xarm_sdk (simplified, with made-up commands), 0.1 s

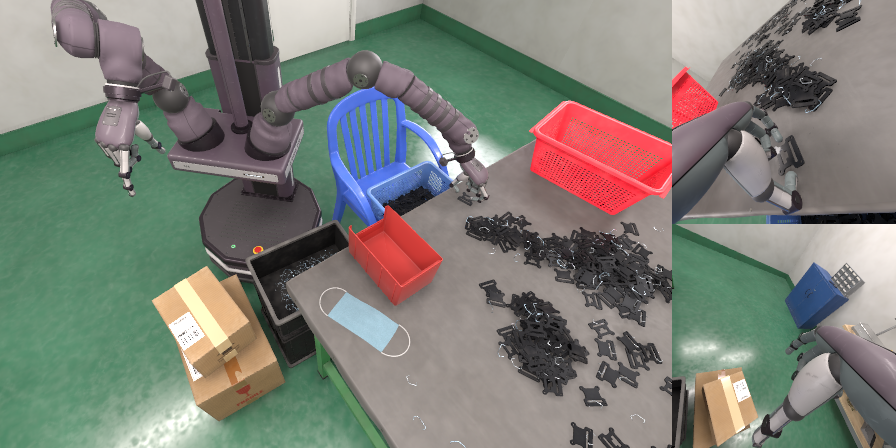R 561 60 1088, 0 0 -100, 100 0 0, 82, tips 15 -25 137, 15 109 141, 7 35 80, -9 32 70, -22 32 63. L 141 870 708, 0 -1 -100, -48 -88 1, 29, tips 15 -11 122, 15 -74 123, 7 -35 80, -9 -32 70, -22 -32 63. Camera 1063 580 1649, -60 -11 -79, -18 98 0
right.set_servo_cartesian([561.1, 59.7, 1087.7, -179.9, 0.1, 90.0])
right.set_gripper_position(609)
right.move_thumb(15.1, -24.7, 137.3)
right.move_index(15.2, 109.4, 140.6)
right.move_middle(7.0, 34.8, 79.7)
right.move_ring(-8.9, 32.1, 70.2)
right.move_little(-22.2, 31.9, 62.8)
left.set_servo_cartesian([140.8, 870.4, 708.2, 179.7, -0.2, -28.5])
left.set_gripper_position(213)
left.move_thumb(15.2, -10.6, 122.0)
left.move_index(15.1, -73.6, 122.5)
left.move_middle(6.5, -34.9, 80.3)
left.move_ring(-8.7, -32.0, 69.9)
left.move_little(-22.2, -31.9, 62.7)

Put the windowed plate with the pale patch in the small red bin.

right.set_servo_cartesian([560.9, 59.6, 1087.5, -179.9, 0.1, 90.0])
right.set_gripper_position(611)
right.move_thumb(15.1, -24.4, 137.4)
right.move_index(15.4, 109.3, 140.6)
right.move_middle(6.9, 35.2, 80.4)
right.move_ring(-8.9, 32.1, 70.1)
right.move_little(-22.3, 31.2, 63.2)
left.set_servo_cartesian([139.8, 874.5, 703.0, 179.6, -0.1, -28.5])
left.set_gripper_position(216)
left.move_thumb(15.0, -10.4, 122.0)
left.move_index(15.4, -73.2, 123.1)
left.move_middle(6.2, -34.9, 80.2)
left.move_ring(-8.7, -32.0, 69.8)
left.move_little(-22.3, -31.2, 63.2)
